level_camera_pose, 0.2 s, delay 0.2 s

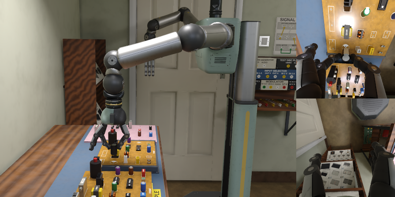R 12 214 1994, 0 100 0, 0 0 -100, 126, tips 0 -75 145, 23 74 147, 0 74 147, -23 74 147. L -122 385 1044, -1 100 0, 100 1 -1, 19, tips 0 20 145, 23 -78 145, 0 -17 146, -23 -78 145. Base. Camera 1237, 0 19 98, 100 -1 0
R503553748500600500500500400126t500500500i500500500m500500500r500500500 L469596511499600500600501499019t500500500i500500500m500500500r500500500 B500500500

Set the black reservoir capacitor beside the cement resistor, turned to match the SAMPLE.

L469602511499600500600501501005t500490496m500516494
